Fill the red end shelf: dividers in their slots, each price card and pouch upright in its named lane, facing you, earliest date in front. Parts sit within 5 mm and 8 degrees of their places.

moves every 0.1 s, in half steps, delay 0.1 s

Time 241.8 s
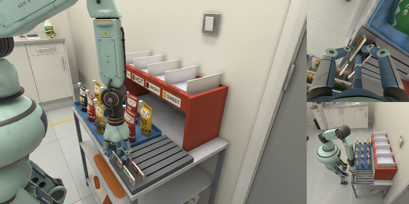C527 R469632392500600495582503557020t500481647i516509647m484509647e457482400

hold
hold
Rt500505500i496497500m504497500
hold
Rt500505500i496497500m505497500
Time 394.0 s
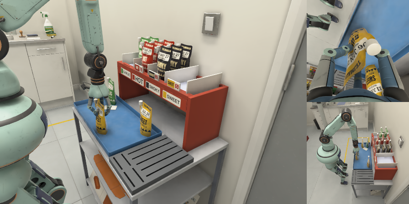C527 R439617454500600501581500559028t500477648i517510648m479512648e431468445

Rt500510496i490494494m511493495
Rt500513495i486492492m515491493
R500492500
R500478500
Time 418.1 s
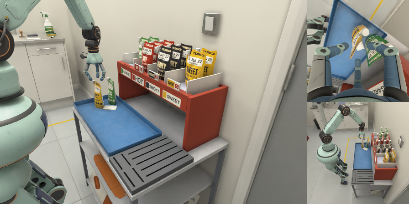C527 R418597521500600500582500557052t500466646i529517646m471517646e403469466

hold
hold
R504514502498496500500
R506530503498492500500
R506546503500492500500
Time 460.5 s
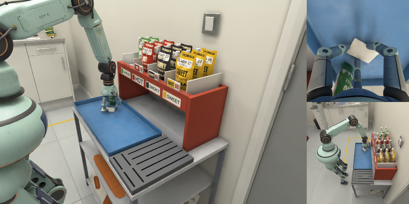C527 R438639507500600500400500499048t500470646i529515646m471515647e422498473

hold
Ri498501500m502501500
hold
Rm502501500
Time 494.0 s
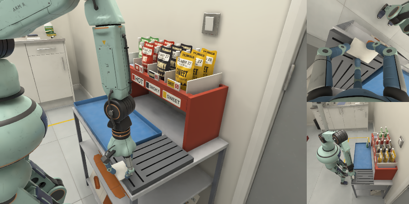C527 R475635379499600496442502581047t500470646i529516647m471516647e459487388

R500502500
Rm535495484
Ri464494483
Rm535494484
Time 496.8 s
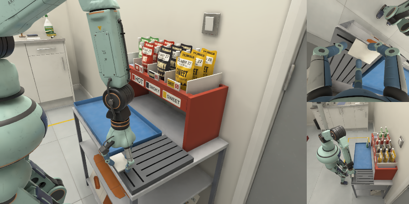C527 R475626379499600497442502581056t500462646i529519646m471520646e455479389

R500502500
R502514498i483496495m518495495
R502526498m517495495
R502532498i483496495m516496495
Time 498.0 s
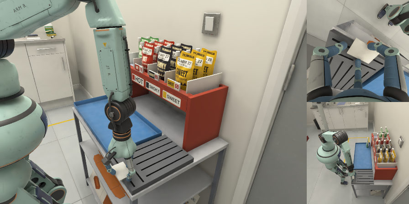C527 R476636378499600497442502581055t500462646i529519646m471517646e460488388

Ri489497497m508500498
Ri490497497
Rm507501498
Rt500495500i495500498m502504499
Rt500492500i500503499m497506500
Ri503504499m495507500
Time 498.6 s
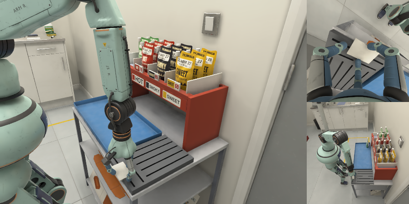C527 R476636378499600497442502581055t500461646i529518646m471518645e460488388

Ri505504500m493506501
Ri508503501m493504501
Ri508502501m493502501
Rm493501501
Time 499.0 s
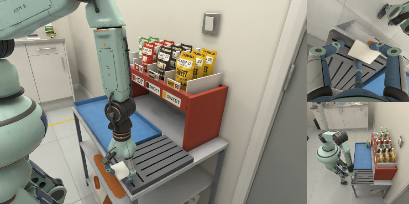C527 R476636378499600497442502581069t500454646i533522645m466524646e460488388

Ri504500501m493500501
Rm494500501
Rm495500501
Rm495500501
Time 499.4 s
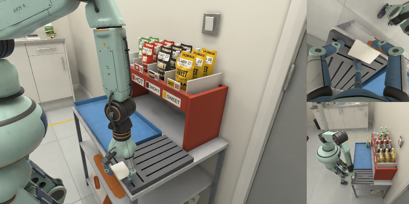C527 R476636378499600497442502581076t500454646i540523647m461524646e460488388

hold
hold
R500504500498500500500m497500500
hold
Rm498499500
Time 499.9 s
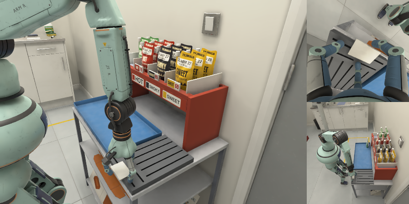C527 R476636378500600496441503581077t500454646i540523647m459524647e460488388

hold
R498500498
R498492498
R498480500m501500500
R498468500m502500500
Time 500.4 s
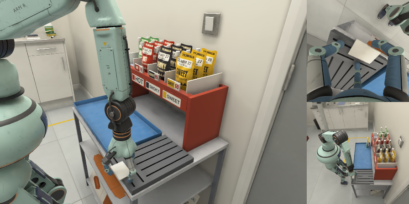C527 R476635378500600496441503581077t500454646i540523647m458523647e459487388

R498464500
R500468500m502500500
R500476500
R498486500
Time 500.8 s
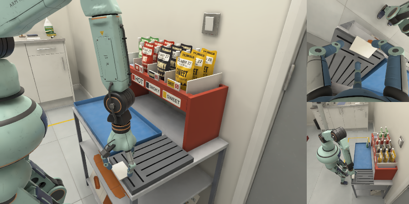C527 R476628378500600496442503581076t500454646i540523647m459523647e456481389

hold
hold
hold
R502486500t500512500i490494500m510494500
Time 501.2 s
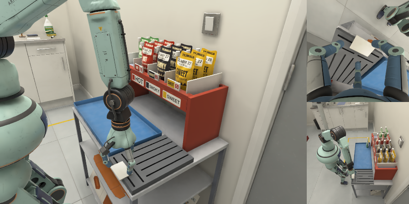C527 R476626378500600496442503581076t500454646i540523647m460523647e455479389

R502468500
R500454500t500512500i489494500m510494500
R498450500t500512500i489494500m511494500
R498456500t500512500i489494500m511494500
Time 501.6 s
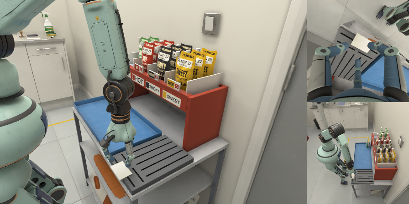C527 R476618378500600496442503581053t500466647i530517647m470518647e452474389

R500466500t500501499i497498499m502499499
R500482500t500505498i493496497m507496497
Rt500501500i498499499m502499499
Rt500506500i494496499m506496499
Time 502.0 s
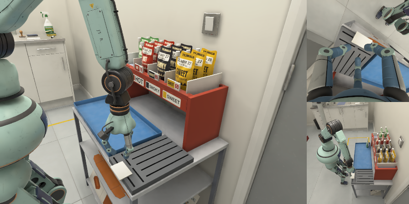C527 R476612378500600496442503581035t500474645i522513646m477513645e448468390

Rt500505499i494496499m506496499
hold
Rt500500501i501501501m499501501
Rt500497502
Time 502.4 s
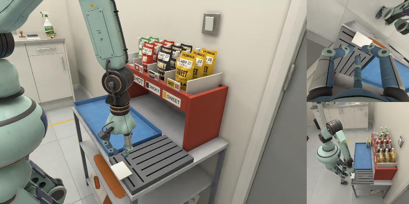C527 R476612378499600496442503581022t500480645i516509645m483509644e448468390

R500502496500500498500t500500501i499500500m501500500
R499506486498504496500t500499500i502501501m499501501
R497510470495508491500
R496516455493510487500
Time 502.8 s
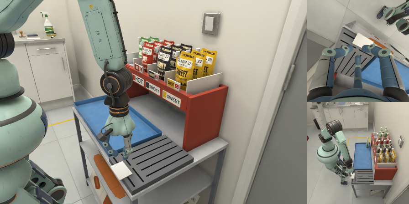C527 R476613376502600495443505582026t500478646i518510646m482511646e448468389

R497522445492512483500
R503530434492516477500
R511536429495518471500
R517540429504520464500
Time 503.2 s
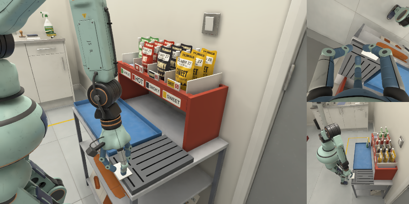C527 R477619363515598489454517587029t500477646i519511646m481511646e449471382

R518542437512522459500
R514540455522522456500
R509534475533524455500
R500524498547524454500
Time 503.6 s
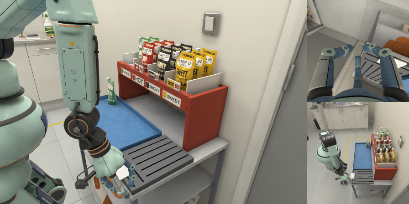C527 R481628352543590496475516595029t500477646i519511646m481511646e451483365

R494518518565526454500
R483514530580526460500
R469508533589526471500
R455500532593524479500
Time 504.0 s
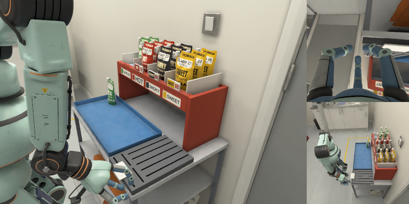C527 R479630357569567526494470595029t500477646i519511646m481511646e448499345

R445490531594520485500
R439482530591516491500
R437476526587512493500
R440470522581506494500
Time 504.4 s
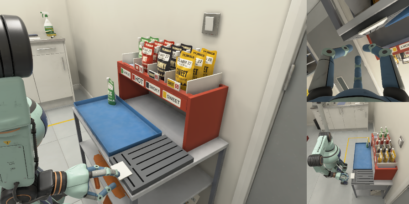C527 R468626364580534550501416555029t500477646i519511646m481511646e436518327

R446470517569502497500
R452474513557500498500
R463480510542498498500
R475488506528498499500
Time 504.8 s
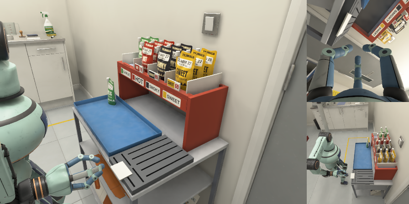C527 R456619368582506558500400509029t500477646i519511646m481511646e425531317

R488494503
hold
R500500500502500500500
hold
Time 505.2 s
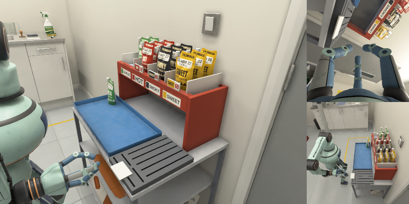C527 R454618368581500558500400500029t500477646i519511646m481511646e421534316

hold
R508514505
R513528507
R515536510
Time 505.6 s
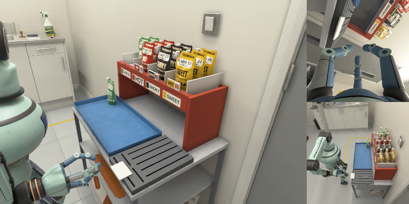C527 R455620369581500558500400499029t500477646i519511646m481511646e422535316

R515538512498500500500
R517540512
R517540512
R515538512500500500500
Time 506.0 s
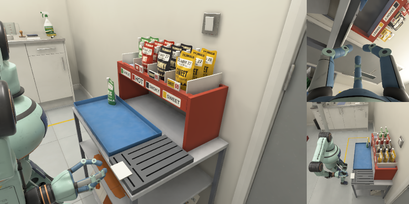C527 R458628371581500559500400500029t500477646i519511646m481511646e427543320

R515538510
R515536510
R513528509
R508516505
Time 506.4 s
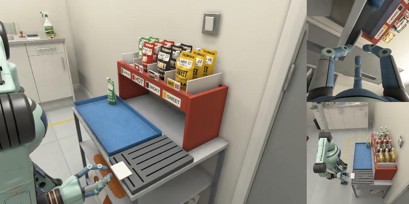C527 R462636374581500559500400500029t500477646i519511646m481511646e430552325

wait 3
R500500500
hold
hold
R505498507
